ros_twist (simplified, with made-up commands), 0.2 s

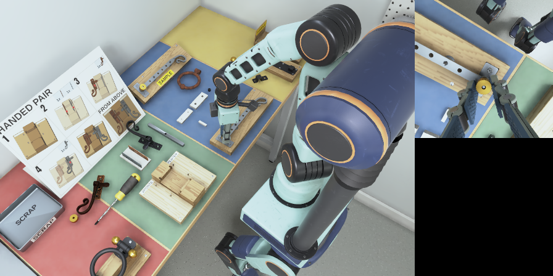R 321 -27 61, -1 0 -100, -79 62 1, 24. Base. Camera -82 506 1045, 37 -41 -83, -74 -67 -1

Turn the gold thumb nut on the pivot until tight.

twist: {linear: {x: 0.000, y: 0.000, z: 0.003}, angular: {x: 0.00, y: -0.01, z: 0.01}}
gripper: {position: 0.039}
cmd_vel: {linear: {x: 0.000, y: 0.000}, angular: {z: 0.00}}
